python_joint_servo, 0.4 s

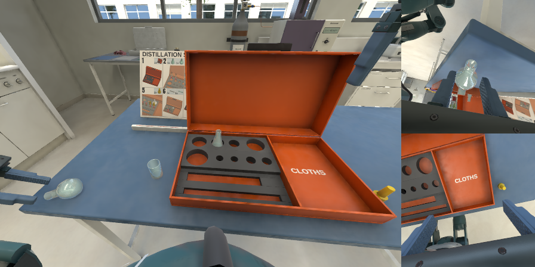R joints -15 136 42 91 -43 104 -149, 379 -296 282, 0 0 -100, 0 -100 0, 110. L joints 123 123 -108 112 -53 94 -72, 257 414 42, 23 -73 -64, 95 30 0, 40. Torso joints 258. Base. Head 5 38. Camera 115 7 349, 79 7 -61, 9 -100 0
right.servo_j([-0.262, 2.381, 0.732, 1.597, -0.758, 1.807, -2.598])
right.gripper.move(0.110)
left.servo_j([2.153, 2.143, -1.884, 1.961, -0.918, 1.647, -1.261])
left.gripper.move(0.040)
torso.move(0.258)
base.move(0.000, 0.000, 0.000)
head.move(0.086, 0.662)

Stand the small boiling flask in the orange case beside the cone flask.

right.servo_j([-0.262, 2.383, 0.732, 1.594, -0.758, 1.808, -2.599])
left.servo_j([2.152, 2.151, -1.957, 2.011, -0.951, 1.566, -1.266])
head.move(0.084, 0.661)
